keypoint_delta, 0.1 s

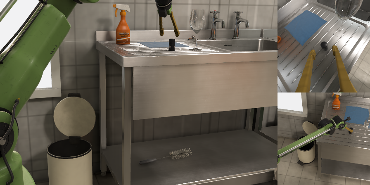R 154 144 1617, 23 79 57, 93 0 -37, 62. Camera 1132, 0 27 96, 100 -2 0

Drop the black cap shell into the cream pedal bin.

R511526519
